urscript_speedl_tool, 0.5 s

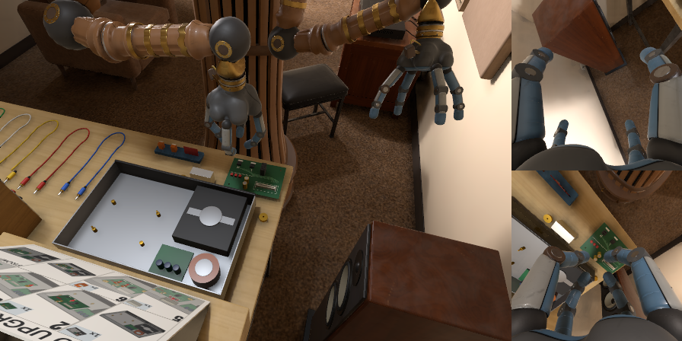R -50 586 574, 0 100 0, 97 1 -25, 44, tips 0 -32 179, 32 0 179, 0 32 179, -32 0 179. L 423 524 616, -1 82 -58, -100 0 2, 195, tips 0 110 179, 110 0 179, 0 -110 179, -110 0 179. Base. Camera 753, 0 78 63, 100 0 0

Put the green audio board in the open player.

speedl(in_tool([0.055, 0.127, 0.127, 0.00, 0.00, 0.00]), a=5) # right
rq_move(197) # right
set_thumb([0.000, 0.000, 0.000]) # right
set_index([0.000, 0.000, 0.000]) # right
set_middle([0.000, 0.000, 0.000]) # right
set_ring([0.000, 0.000, 0.000]) # right
speedl(in_tool([-0.001, -0.002, 0.001, 0.00, 0.00, 0.00]), a=5) # left
rq_move(0) # left
set_thumb([0.000, 0.000, 0.000]) # left
set_index([0.000, 0.000, 0.000]) # left
set_middle([0.000, 0.000, 0.000]) # left
set_ring([0.000, 0.000, 0.000]) # left
set_base([0.000, 0.000, 0.000])
